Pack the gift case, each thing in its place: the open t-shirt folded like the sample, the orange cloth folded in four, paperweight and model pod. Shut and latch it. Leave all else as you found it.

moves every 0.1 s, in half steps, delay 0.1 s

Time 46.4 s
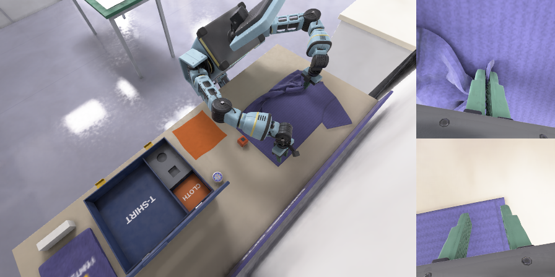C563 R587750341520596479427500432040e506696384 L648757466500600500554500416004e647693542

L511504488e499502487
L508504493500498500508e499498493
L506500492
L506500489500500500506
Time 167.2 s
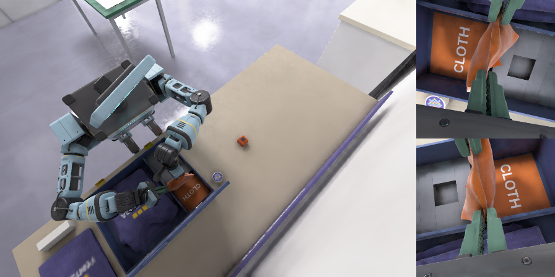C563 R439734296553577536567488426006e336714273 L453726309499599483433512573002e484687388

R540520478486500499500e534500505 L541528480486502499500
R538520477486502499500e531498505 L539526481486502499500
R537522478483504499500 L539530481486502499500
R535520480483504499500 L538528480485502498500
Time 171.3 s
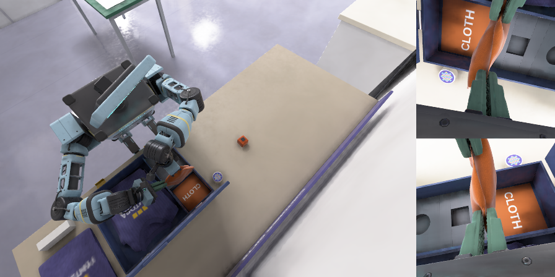C563 R438716302559563550567495426006e333712272 L450705313509600501433505574002e471671382

R475492520513498494500 L471486515511500498500e475476493
R478496517512498495500 L475488514509500498500e482488492
R482498513509500498500 L480492510507500499500e486492493
R487500509506500498500 L485496508504500499500
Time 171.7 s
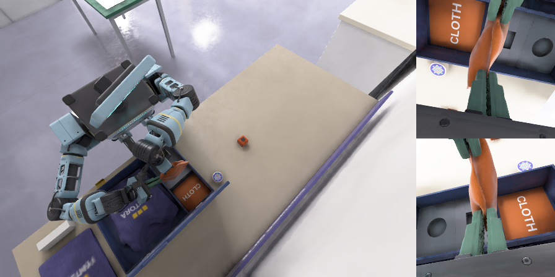C563 R432714306562556555567500426006e327715272 L444702316511599509433501574002e467667381

L493498504
L498500501502500499500
hold
L500500500
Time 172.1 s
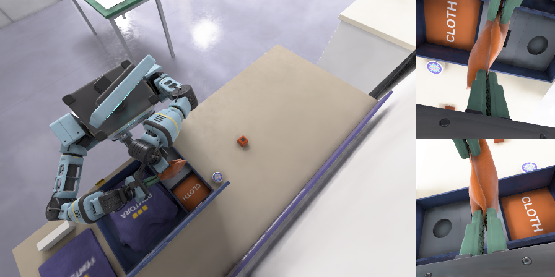C563 R431714306562555556567500426006e326716272 L443702317512599511433500574002e466666380

hold
hold
hold
hold
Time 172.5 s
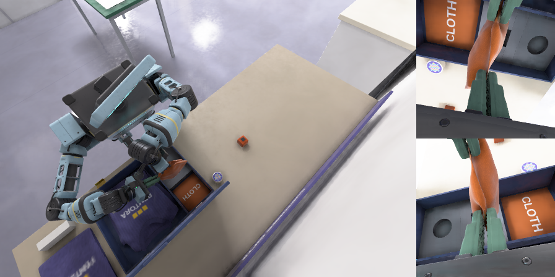C563 R431714306562555556567500426006e326716272 L443702317512599510433500574002e466666380

hold
R500500500500500500524
hold
hold
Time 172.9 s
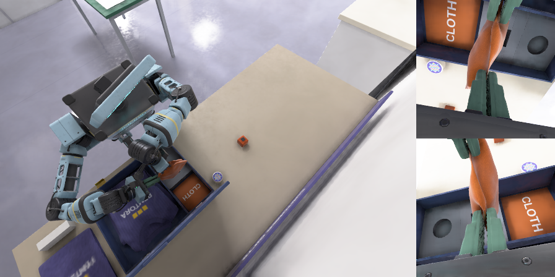C563 R431714306562555556567500426020e326716272 L443702317512599510433500574002e466666380

hold
R500500500500500500535
hold
hold
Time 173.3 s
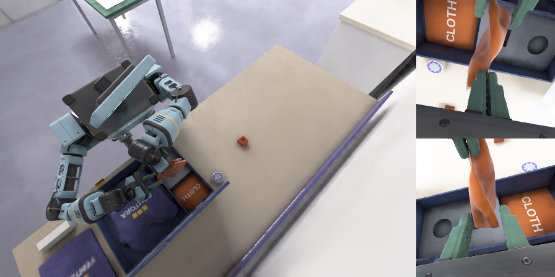C563 R431714306562555556567500426058e326716272 L443702317512599510433500574002e466666380

hold
hold
hold
hold
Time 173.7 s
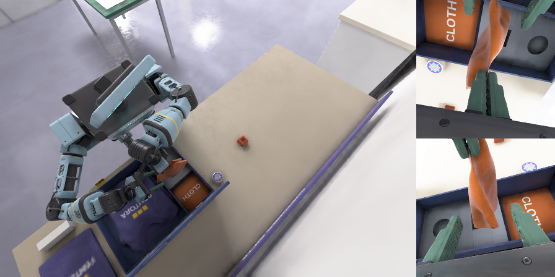C563 R431714306562555556567500426065e326716272 L443702317512599510433500574002e466666380

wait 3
R500502500
R504504505
R509506508500500500497
R515508511
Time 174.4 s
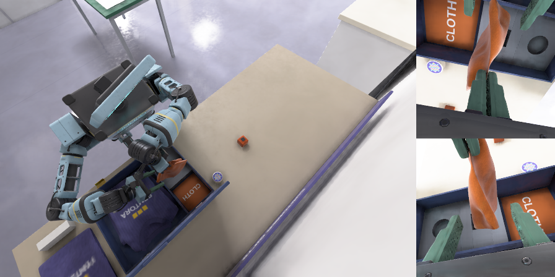C563 R432715307562555556567500426062e327716272 L443702317512599511433500574002e466666380

R516510512500500500492
R515510511
R512508508
R507504505
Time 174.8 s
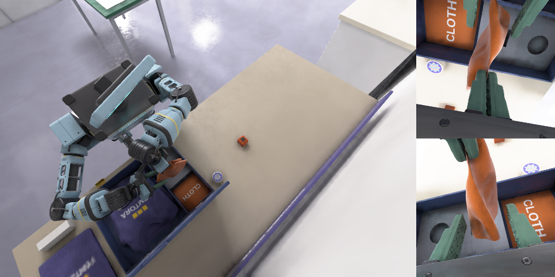C563 R435717309562555556567500426054e330717273 L443702317512599511433500574002e466666380

hold
hold
R500500500500500500480
hold
hold
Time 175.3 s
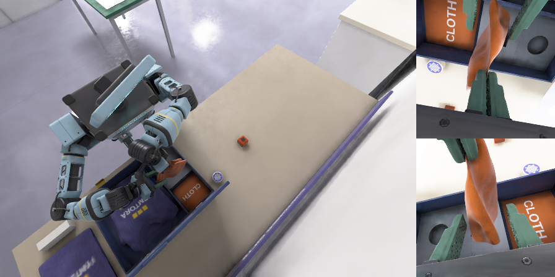C563 R435717310562555556567500426034e330717273 L443702317512599510433500574002e466666380

hold
R500500500500500500490
R500500500500500500490
R500500500500500500490
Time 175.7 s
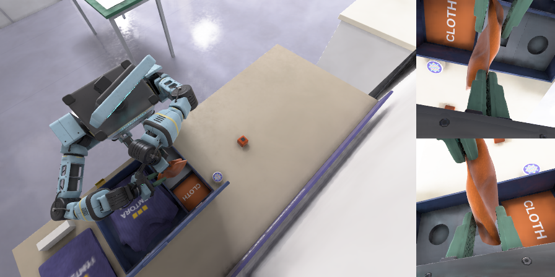C563 R435717310562555556567500426024e330717273 L443702317512599510433500574002e466666380

hold
hold
hold
R500500500500500500493
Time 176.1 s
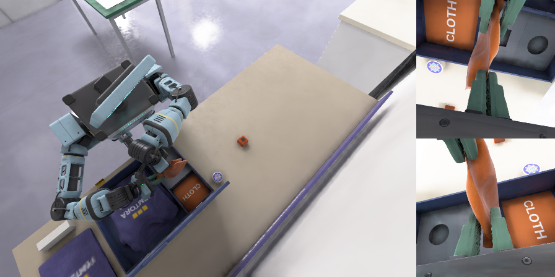C563 R435717310562555556567500426014e330717273 L443702317512599510433500574002e466666380

R500500500500500500493
R500500500500500500495
hold
hold
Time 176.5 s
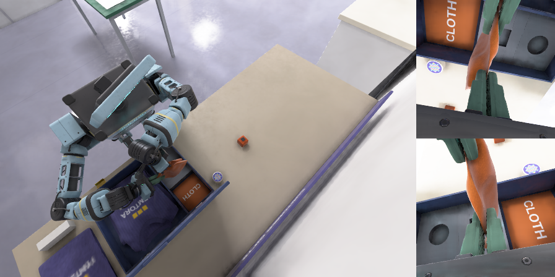C563 R435717310562555556567500426003e330717273 L443702317512599510433500574002e466666380

hold
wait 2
R497502503497500503500 L501504504498500504500
R494504505492500509500 L502508509494500508500
R492506507488500513500 L503514513489500512500
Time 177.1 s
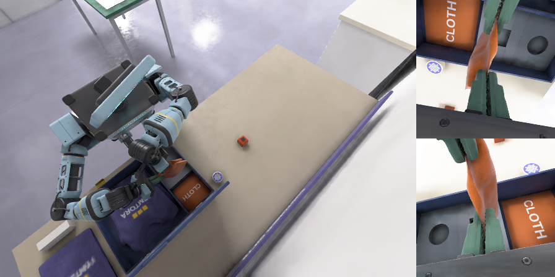C563 R435718310561557555567500426003e331716272 L443703317510599509433500574002e468667382

R494506508485500516500 L503516516488500513500
R494508508485500516500 L503520516489500515500
R494508505486500518500 L505522514489500515500
R495508504485500519500 L503520513489500512500
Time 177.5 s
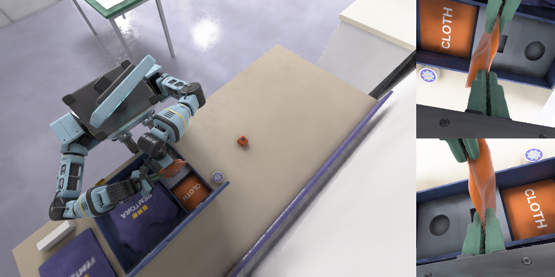C563 R433719312553570548567500426003e335711272 L444707321499600499433500574002e478672388

R497508505483500517500 L503522513489500512500
R497510505485500516500 L503522513489500512500
R497510505486500518500 L505524512491500514500
R498510504486500518500e524470503 L504524510491500514500
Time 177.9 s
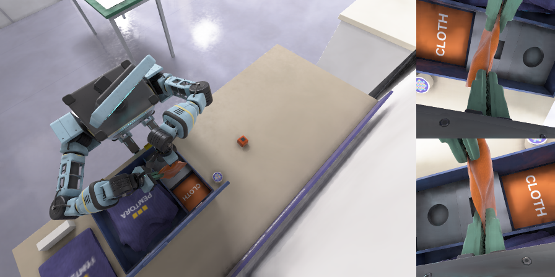C563 R433721313544580540567500426003e340706273 L444711323491599492433500574002e485677395

R501512504485500516500 L505526512489500512500e529522533
R501512504485500516500 L505526509489500512500
R501512504485500516500 L505524509491500511500
R500510503488500513500 L505522506492500509500
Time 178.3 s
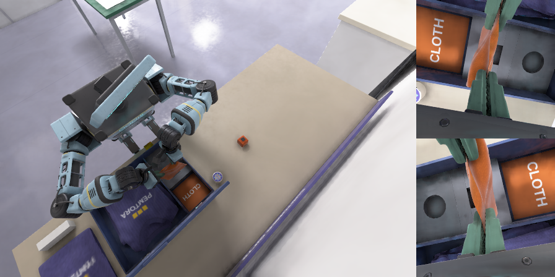C563 R433724314533589530567500426003e346700274 L446717325482597484433500574002e491683401

R500508503492500509500 L504516505495500507500
R500504500495500504500
R499500498498500501500 L500502500498500501500
L500500500
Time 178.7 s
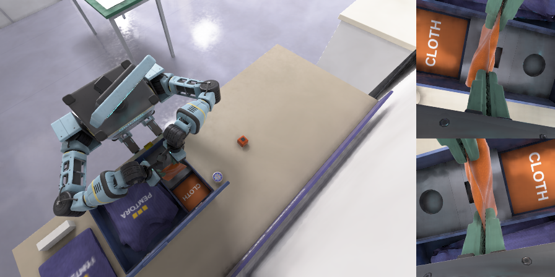C563 R433725314528593525567500426003e349698275 L446720326478596481433500574002e493685404

R500500500
hold
hold
hold
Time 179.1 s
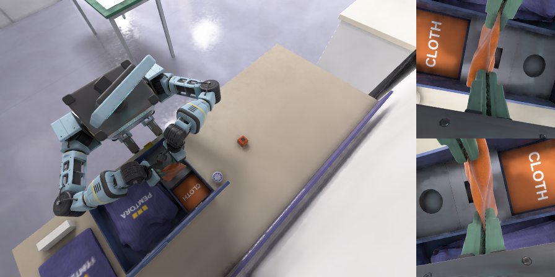C563 R433725314528593525567500426003e349699275 L446720326478596480433500574002e493685404

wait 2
R503506497 L503506497
R506512495 L506512495
R509518489 L511520491
R512520487497500500500 L514524488499500498500
R515524484496500498500 L517526483497500497500
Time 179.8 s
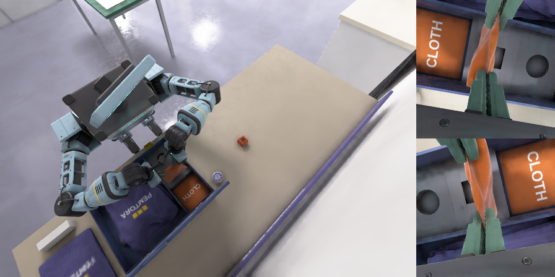C563 R435728313528593525567500426003e350700275 L448723324478596480433500574002e493688403

R518524481497500497500 L520524480497500497500
R520524477497500497500 L521524479497502497500
R521522476496502495500 L523524477496502495500
R523520475496504495500 L526522475496502495500e499504496
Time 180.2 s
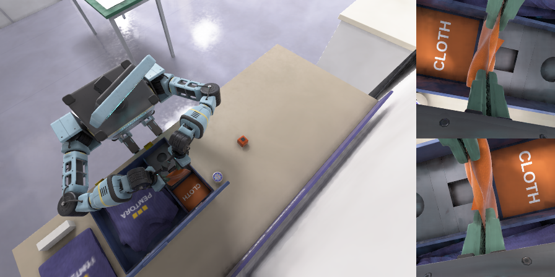C563 R439733308530593523567497426003e351703275 L452728320480596478433503575002e493691402

R524520473493504495500 L526520472496504495500
R523520475493504495500 L526520472495504494500
R521520476493504495500 L526522475495504494500
R521520476493506495500 L524522476495506494500
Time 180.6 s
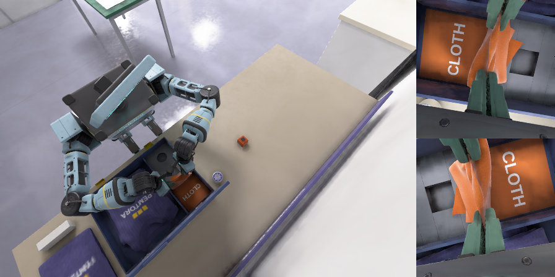C563 R444738303534592518565492424003e353705276 L458733314483595475436508576002e492693400

R523520477493506495500 L524522476495506494500
R521520476493506495500 L526524475493504492500
R521520476493506495500e504500502 L526524475495504491500
R520520477492506497500 L524524476496504493500
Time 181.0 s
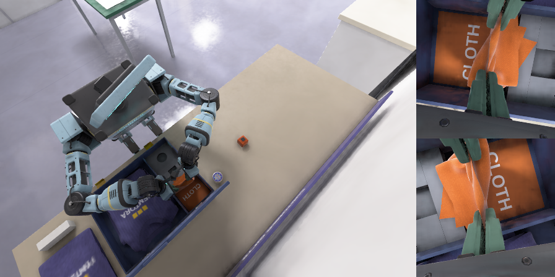C563 R449742298537592512561486422003e354707276 L463738309487595472439515578002e491696398

R520520477492506497500 L523524477496504493500
R520522480492506497500 L523526477495506491500
R520522480492506497500 L523526477495506491500
R517520480492506497500 L521524479493504492500
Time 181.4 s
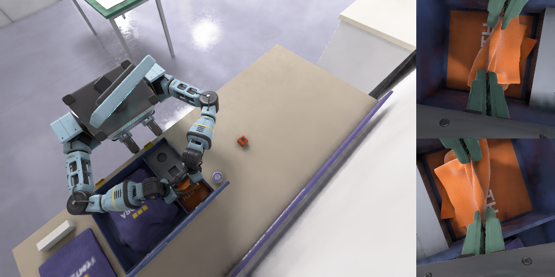C563 R454747293540592505557480420003e357708277 L468743303491595469443520580002e490699395

R517520480490506495500 L521524479493504492500e496506493
R515520484493506495500 L520524480495504491500
R514520485495504497500 L517520483496504493500
R509516486495504497500 L515518487496504495500
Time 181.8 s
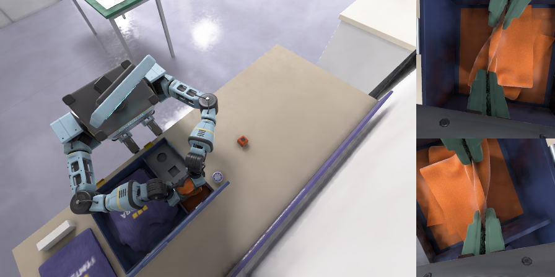C563 R457752289542591499553474419003e358710278 L472748299495594466447527581002e489700393

R508510491495504497500 L511514491497502497500
hold
L503502500499500498500
hold
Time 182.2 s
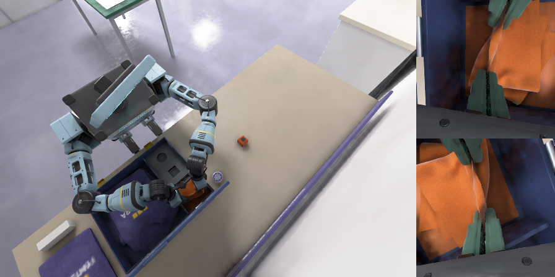C563 R459754288544590495551471419003e359711278 L474751297496593464449529581002e489702393

hold
R498502501503498503500 L501504504506498500500
R497504505507496505500 L499506508510496502500
R497506508510496505500 L498506510511494501500
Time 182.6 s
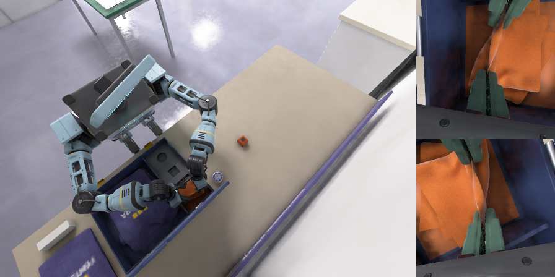C563 R459754288543590497552473419003e359711279 L474751298495594466448527581002e489702393

R497506508510494505500 L498506513511494501500
R497506508510494505500 L498508513513494502500
R498506507511496506500 L499508511513494502500
R498506507511496506500 L499508511513494502500
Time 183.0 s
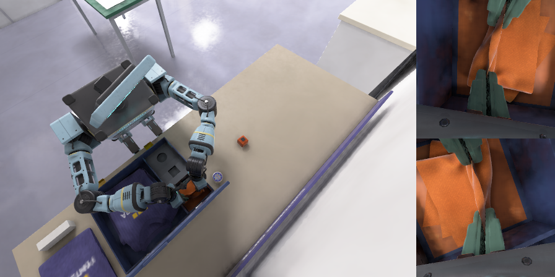C563 R459755290540592505556480420003e361712279 L473753300495596473444520581002e488701391

R498506507510496505500 L499508511510494502500
L501504507507496502500
hold
L501502502502500499500
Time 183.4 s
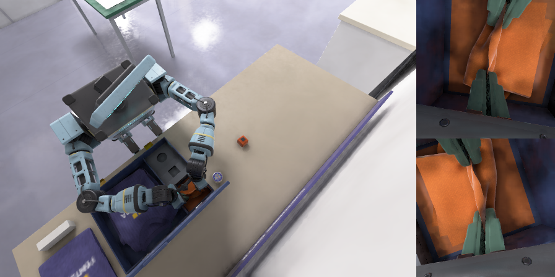C563 R459756291537592511558486420003e362713280 L473753301493597478441514580002e487701390

L501502502
hold
R499500498500500500513 L501500502502500499514
hold
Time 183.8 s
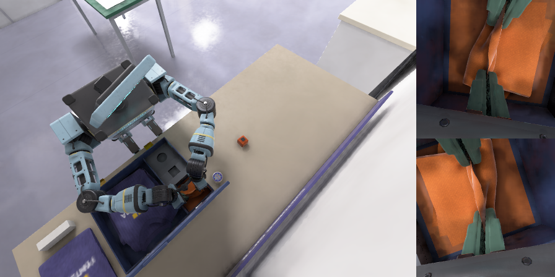C563 R459756291537592511558486420003e362713280 L473754301494597478441514580002e487701390

L501500502500500500500
hold
R498500501500500500514 L500500500500500500514
L499500498
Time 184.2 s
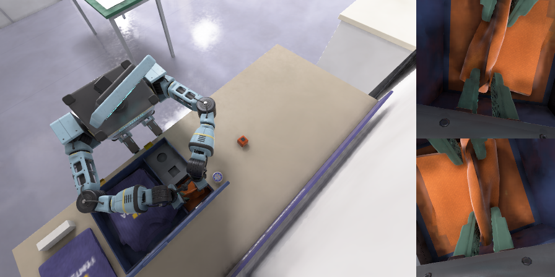C563 R458756291537592511558486420029e361713280 L473754302494598479441514580030e487701390

R500500500
hold
L502500499
R502498496496500498500 L502500496496500498500
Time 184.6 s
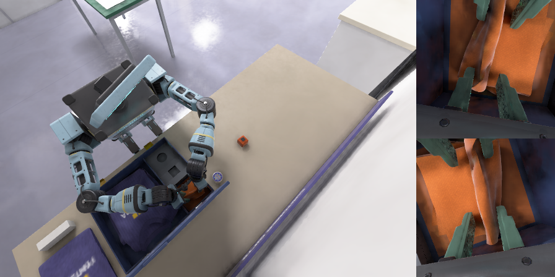C563 R458756291537592510558486420030e361713280 L473754301494597478441514580030e487701390

R505498493493500495500 L503498492492500497500
R506496489490500495500 L505496490490500495500
R506494489489500494500 L506494489489500494500
R506490489486500491500 L506490489486500491500
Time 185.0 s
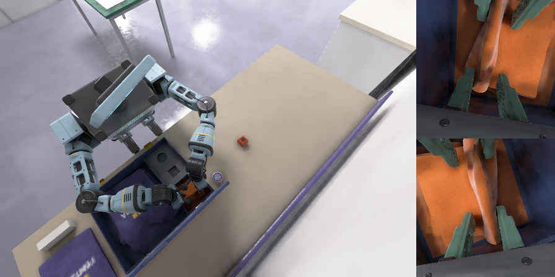C563 R460755289541591503557477421030e361712279 L475753299499596471442523578030e488701391

R504486489485500492500e492486494 L505484490485500492500e508486515
R503480492488498495500e493478495 L503476495489500494500
R503472497492498497500e499484498 L502468499493498495500
R500458500496498498500e499480498 L498456501495496497500
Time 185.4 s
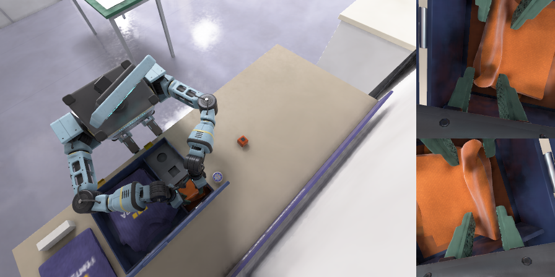C563 R460750287545589496557468424030e359709279 L475747298504593464443532576030e489698394

R498450501498498501500 L498446504499494498503
R496448501498498504500 L498446510507492499500
R494452505499500508500 L499446514511492501507
R487456509499504511500 L502450520515492502500
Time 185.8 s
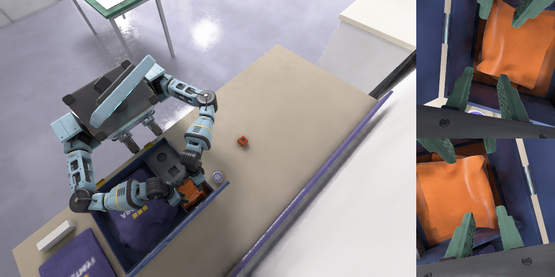C563 R459740288542591496559470425030e361703279 L475736300506594467439529574038e488692393

R482458513499504514500 L510456523517492501505
R478458517499504514500 L515468524517492501500
R475462520501504513500 L523482523515494502507
R473466521500502516500 L532490525514496504500
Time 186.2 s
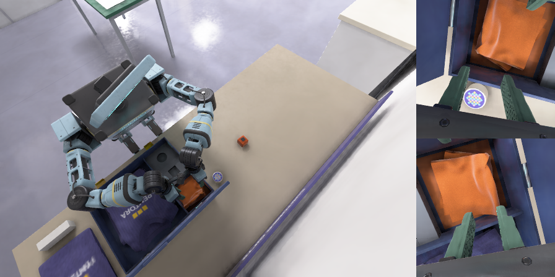C563 R454731291533594495559475423030e362696280 L478729305505598479435519573050e487687392

R472470522498498515500 L542496527513498502508
R470472526498496515500e502468506 L549498529513498502500e504492507
R467474526498496515500 L548500527514498501510
R466478528496496514500 L542504524514498504500
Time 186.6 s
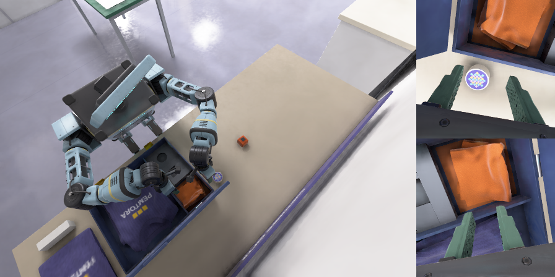C563 R447724297520598493564481425030e363690281 L489728312503600491433509574068e487686394

R468484528495496512500 L537514521514500504507
R474488525494498511500 L530522516511500504500
R477492523494500508500 L523524511508500503505
R482494519495500507500 L518522508507500502500
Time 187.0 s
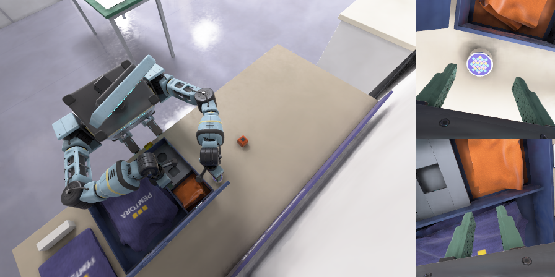C563 R441722303514598488566482427030e363687282 L495733315500600498433501574080e487689393

R486496512497500505500 L511516506
hold
hold
hold
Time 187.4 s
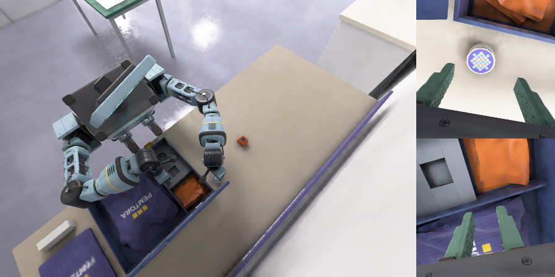C563 R440722304512598487566483427030e364686282 L496734316500600499433500574080e487690393

R489494491499500498503 L503506500
R476484481495500497508 L506514500
R464472471492500494500 L507524499
R457462463493500492505e449478484 L507528499
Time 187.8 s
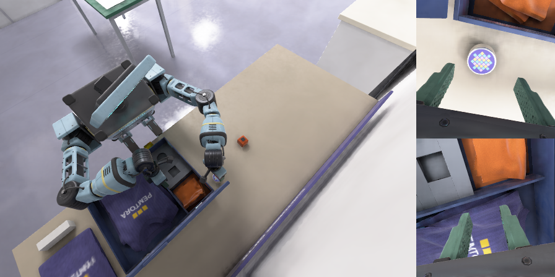C563 R435718300514598484566478428038e358685280 L497737316500600500433500574080e488691393

R457456460492500491500 L508530501
R459456462491500492506 L508530501
R463454464489500491500 L506532500
R468450464488500489506 L504532499
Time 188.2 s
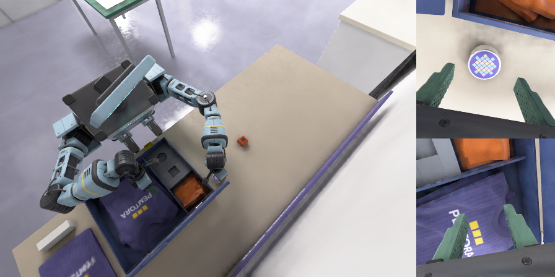C563 R425707291522595476564467430054e346681277 L498745316500600499433500574080e488695393

R471446464487500488500 L503532500e502508499
R473444463485500489506 L501530502500500500497
R477440462485500489500 L500528500
R480440462487500488506 L500530500
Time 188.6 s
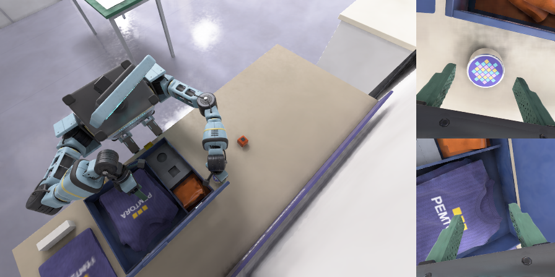C563 R420696284530590468561456434061e338677276 L499751316500600500433500574077e489697393

R483438462487500488500 L500532500
R485436465487502488503e473478505 L500532500500500500497
R491446471489502491500e480476507 L500524500
R496462480492500494500e487488503 L500518500
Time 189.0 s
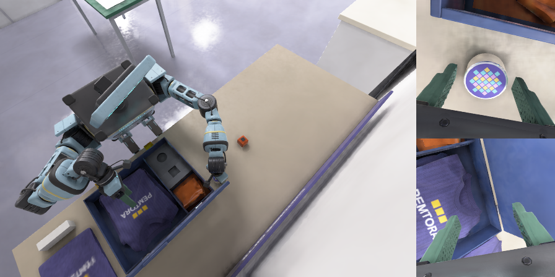C563 R417682276537583459556444438070e332673277 L499757316500600500433500574074e489701393

R499480490495500497500
hold
R500500500
hold
L500500500500500500494
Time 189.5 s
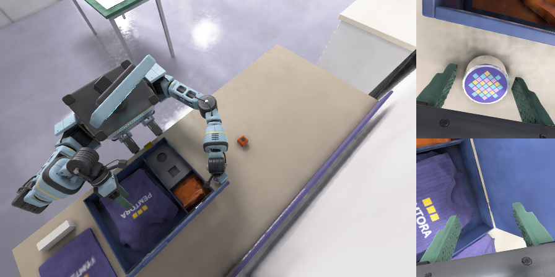C563 R417681275538582457555443439070e331672277 L499758316500600500433500574074e489701393

R500500500
hold
L498500501500500500494
hold
